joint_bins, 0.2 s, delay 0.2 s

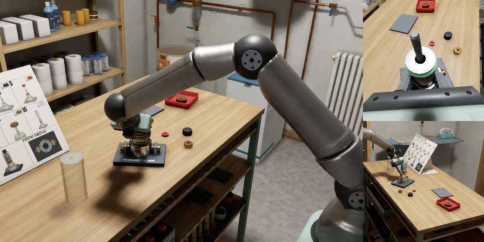R joints -9 42 12 82 -59 68 -65, 675 25 92, 27 -65 -71, -92 -38 0, 44. Torso joints 464. Camera 14 778 651, 49 -74 -46, -82 -57 3

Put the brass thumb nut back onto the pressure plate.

127 127 128 128 129 129 128 144 128
